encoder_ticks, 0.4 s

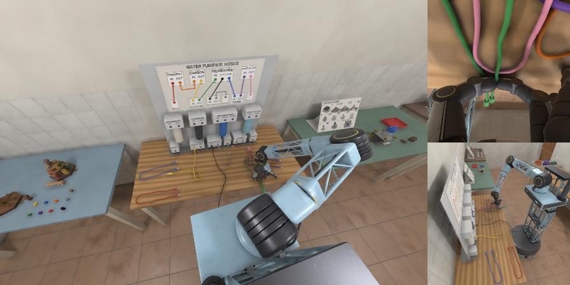R joints 75 82 42 112 -93 58 123, 405 -330 806, -28 -6 -96, 0 -100 6, 0, tips 0 -16 156, 30 118 162, 0 5 160, -30 117 163. Torso joints 738. Base. Head -16 50. Camera 14 182 1885, 62 -18 -77, -28 -96 0
2900,2981,2527,3323,985,2708,3452,0,0,-16,156,30,118,162,0,5,160,-30,117,163,738,0,0,2048,1866,2617

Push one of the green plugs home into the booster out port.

2900,2980,2526,3323,985,2708,3454,0,0,2,147,30,109,169,0,-23,139,-30,105,171,738,0,0,2048,1867,2617
